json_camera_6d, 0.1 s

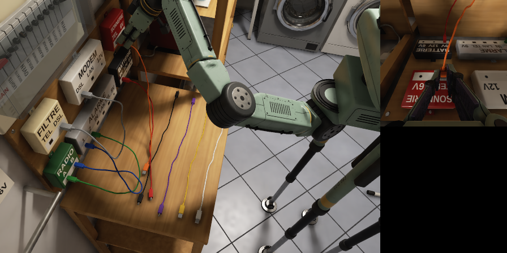R -206 -282 899, -60 38 70, -21 77 -60, 14. Base. Camera 873, 6 -61 -79
{"arm": {"position": [-0.206, -0.282, 0.899], "rotation": [0.768, 0.515, 0.381, -0.214, 0.767, -0.605], "gripper": 0.014}, "base": [0.000, 0.000, 0.000]}

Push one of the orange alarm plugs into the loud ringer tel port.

{"arm": {"position": [-0.213, -0.282, 0.901], "rotation": [0.765, 0.515, 0.386, -0.214, 0.769, -0.603], "gripper": 0.000}, "base": [0.000, 0.000, 0.000]}
